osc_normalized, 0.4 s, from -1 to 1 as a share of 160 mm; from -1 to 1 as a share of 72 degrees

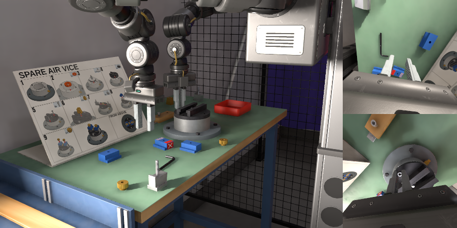R 439 -36 91, 0 1 -100, -63 -77 0, 10. L 396 270 107, 1 0 -100, 99 -10 1, 32. Base. Camera -156 1120 427, 46 -84 -27, -88 -47 -2

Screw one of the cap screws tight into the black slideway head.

[-0.001, 0.002, -0.001, 0.001, -0.001, -0.636, 1.00, 0.000, 0.000, 0.000, 0.000, 0.000, 0.000, 0.41, 0.000, 0.000, 0.000]
